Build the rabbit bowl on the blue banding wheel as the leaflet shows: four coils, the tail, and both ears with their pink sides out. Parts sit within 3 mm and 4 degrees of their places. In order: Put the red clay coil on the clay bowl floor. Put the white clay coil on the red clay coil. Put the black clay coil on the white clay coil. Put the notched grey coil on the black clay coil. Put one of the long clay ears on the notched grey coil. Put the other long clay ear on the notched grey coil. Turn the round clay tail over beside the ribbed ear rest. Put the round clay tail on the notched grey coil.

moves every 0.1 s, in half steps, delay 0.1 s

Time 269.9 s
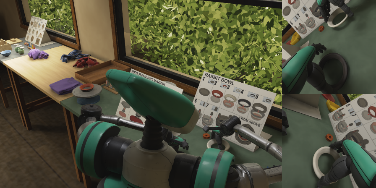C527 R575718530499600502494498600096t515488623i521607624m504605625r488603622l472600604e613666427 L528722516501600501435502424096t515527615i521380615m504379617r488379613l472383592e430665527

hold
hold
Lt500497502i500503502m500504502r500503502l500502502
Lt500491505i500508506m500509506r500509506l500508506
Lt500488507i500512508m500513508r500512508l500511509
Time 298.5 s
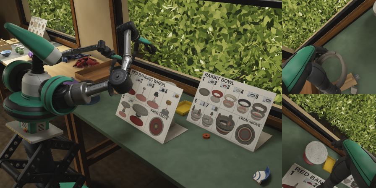C527 R492640646500600500575500566096t515478617i521617619m504616619r487617615l471614595e465638558 L449684710501600501426501432096t514515621i522389622m504390624r487393622l472398604e345650701

L445476468500458502500
L441484467500460502500
L439490467500460502500e483484505
L439496467498460502500t496480503i498519506m501513502
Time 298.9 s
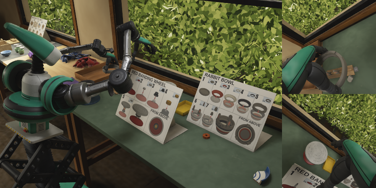C527 R491640646500600500575500566096t515478617i521617619m504616619r487617615l471614595e465638558 L438679703501600501448501414096t516514622i522388622m504389624r487392621l472398604e342647702

L439498467498460502500
L438500469500460502500e487480502
L438500471500460502500e486464500
L436500471500460502500e485448495
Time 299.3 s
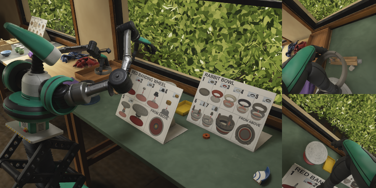C527 R491640646500600500575500566096t515478617i521617619m504616619r487617615l471614595e465638558 L426679697501600501474501403096t516515622i522388621m504389624r487392621l472398604e339644703

L436502471498460502500t495479503r502510503e485450493
L436502473498458502500e483450493
Re498500500 L435504475498458502500e485452491
L435510475497460504500e486456489
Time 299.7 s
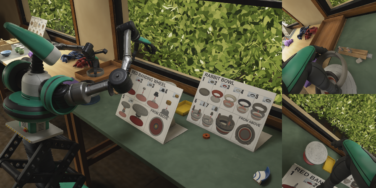C527 R491639646500600500575500566096t515478617i521617619m504616619r487617615l471614595e465637558 L414679692501600501502501400096t516515622i522388621m504389624r487392622l472398604e335634702

L439514475498460502500t494479503r502511502e486456487
L447526477498460502500e493458485
L455536480500462502500e500470486
L473528489499474504500e504482490
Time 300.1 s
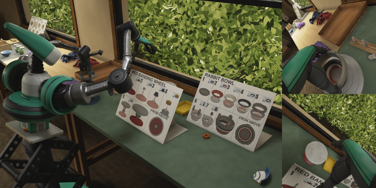C527 R491640646500600500575500566096t515478617i521617619m504616619r487617615l471614595e465637558 L402683687501600501530500404096t515515622i522388621m504389624r487392622l472398604e332626700

Le503490494
hold
hold
L498498498t495480503m501512502r502512503
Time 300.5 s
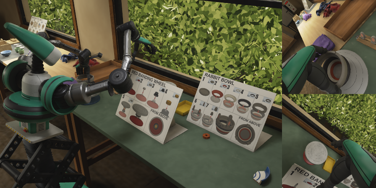C527 R492640646500600500575500566096t515478617i521617619m504616619r487617615l471614595e465637558 L398686686500600501540501409096t515515622i522388622m504389624r487392622l472398604e333623698

L498508502500502502500
L496526510501504506500e505494495
R500500500 L496536511503504507500e508486489
L497528508e508486489
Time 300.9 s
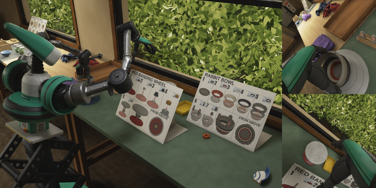C527 R491640646500600500575500566096t515478617i521617619m504616619r487617615l471614595e465637558 L398689686498600501539501408096t515515622i522388622m504389624r487392622l472398604e333623698

L500518502t498490502i499510504m501506501r501506502e505490493
Lt501500500i500501500m500500501r500500501
Lt500501499i500499499m500499499r500499499l500499500
Lt499501499i500499499m500499499r500498499l500498499
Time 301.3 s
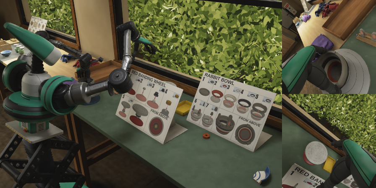C527 R491640646500600500575500566096t515478617i521617619m504616619r487617615l471614595e465637558 L398693687496600502538503408096t515516621i522386621m505388624r487392622l472398604e335621697

Lt499501499i500498499m500498498r500498498
Lt499502499i500494497m500497498r500497498l500497498
Lt500506496i499496496m500493495r500491494l500491493
Lt500510493i499489492m500492494r500490493l500486490
